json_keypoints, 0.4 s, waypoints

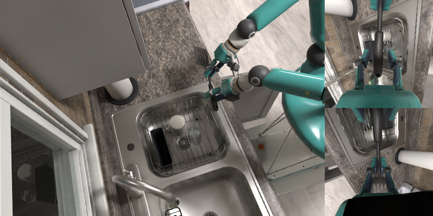R 548 -250 192, 65 11 -75, 76 -15 63, 8. L 572 -144 187, 55 -29 -78, -78 16 -61, 50. Camera 788 309 1138, -1 -45 -89, -95 28 -13
{"right": {"points": [470.5, -263.6, 282.2, 537.4, -247.7, 182.9, 558.5, -251.9, 200.3]}, "left": {"points": [505.4, -109.1, 280.6, 544.3, -138.2, 165.4, 598.8, -149.2, 207.9]}}

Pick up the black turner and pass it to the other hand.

{"right": {"points": [470.3, -263.5, 282.4, 540.2, -248.1, 185.6, 555.5, -251.2, 198.2]}, "left": {"points": [504.5, -108.9, 281.1, 561.5, -141.7, 180.0, 580.1, -145.4, 194.5]}}
